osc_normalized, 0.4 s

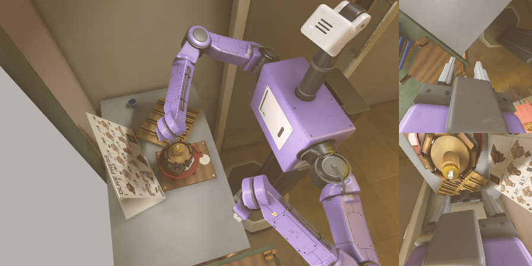R 504 -104 241, 4 -40 -91, 100 9 0, 73. L 331 262 260, 0 0 -100, -87 -49 0, 47. Base. Camera 541 406 1085, -16 -49 -86, -96 28 2

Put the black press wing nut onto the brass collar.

[-0.101, 0.173, -0.028, 0.000, 0.000, 0.000, -0.34, 0.000, 0.000, 0.000, 0.000, 0.000, 0.000, 0.00, 0.000, 0.000, 0.000]
